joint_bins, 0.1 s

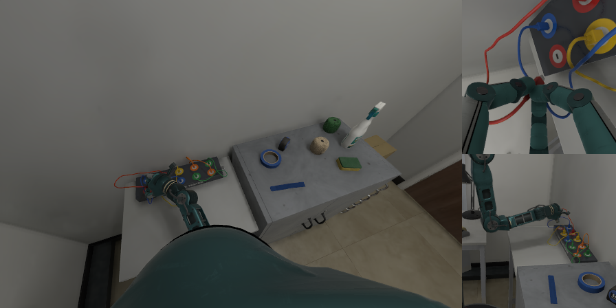R joints -17 1 101 -115 29 -44, 509 258 141, 41 66 -63, -65 -27 -71, 4, tips 0 -14 151, -2 -1 146, -12 7 152. Torso joints 723. Base. Camera 103 -17 811, 59 -14 -79, -23 -97 0

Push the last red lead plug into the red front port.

126 137 128 102 142 154 0 128 130 127 126 127 126 130 127 127 128 128 128 128
